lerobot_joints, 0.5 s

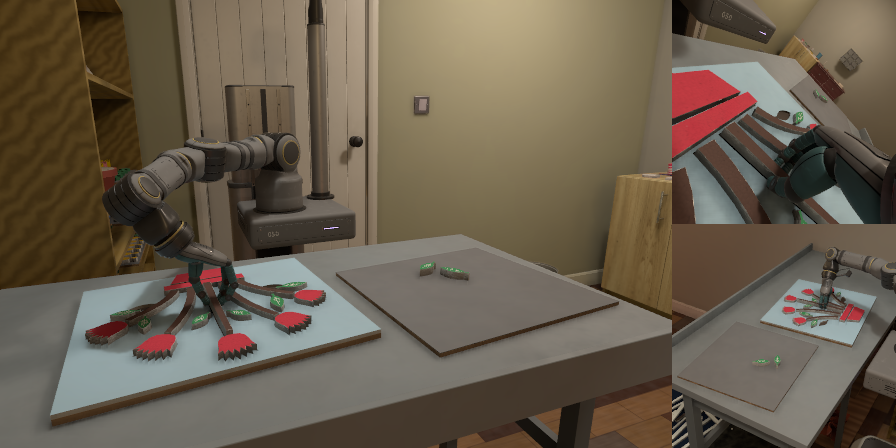R joints 56 88 77 41 -45 97 -109, 495 -213 29, -3 -1 -100, -7 100 0, 11, tips 13 27 104, 18 50 106, 4 51 105. Torso joints 523. Base. Camera 1211 -233 329, -92 32 -24, 33 94 -2
{"j1.pos": 56.2, "j2.pos": 87.9, "j3.pos": 77.1, "j4.pos": 40.8, "j5.pos": -44.7, "j6.pos": 97.4, "j7.pos": -109.3, "grip.pos": 13, "thumb_x.pos": 12.7, "thumb_y.pos": 27.3, "thumb_z.pos": 104.1, "index_x.pos": 18.1, "index_y.pos": 50.1, "index_z.pos": 105.5, "middle_x.pos": 3.6, "middle_y.pos": 51.2, "middle_z.pos": 104.8, "t1.pos": 522.9, "forward.pos": 0.0, "left.pos": 0.0, "turn_left.pos": 0.0}

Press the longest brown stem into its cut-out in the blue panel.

{"j1.pos": 56.2, "j2.pos": 87.9, "j3.pos": 77.0, "j4.pos": 40.9, "j5.pos": -44.7, "j6.pos": 97.4, "j7.pos": -109.4, "grip.pos": 21, "thumb_x.pos": 12.7, "thumb_y.pos": 25.0, "thumb_z.pos": 104.2, "index_x.pos": 18.1, "index_y.pos": 55.0, "index_z.pos": 105.6, "middle_x.pos": 3.6, "middle_y.pos": 54.3, "middle_z.pos": 104.8, "t1.pos": 522.9, "forward.pos": 0.1, "left.pos": 0.0, "turn_left.pos": 0.0}
